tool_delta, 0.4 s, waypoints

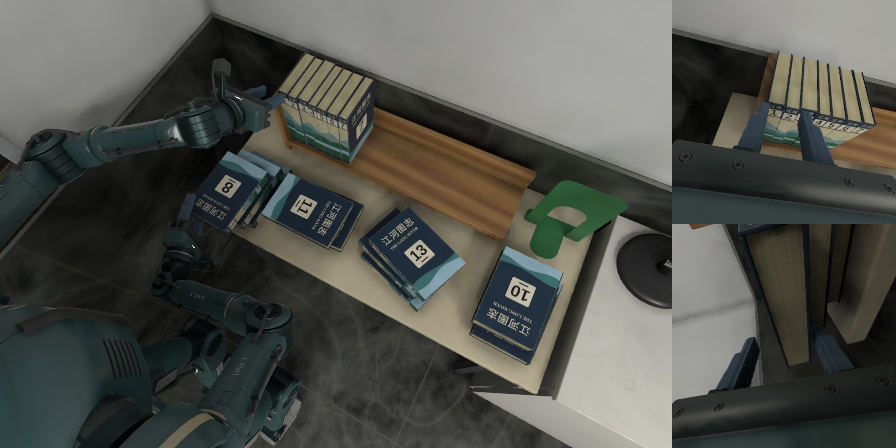R -402 857 406, 11 10 99, -2 100 -10, 62. L -185 663 570, 43 52 74, 87 -1 -50, 35. Base. Camera 1695, -6 92 38, 100 7 0

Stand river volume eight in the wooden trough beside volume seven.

R500500501500500500460 L500500500 B500500500
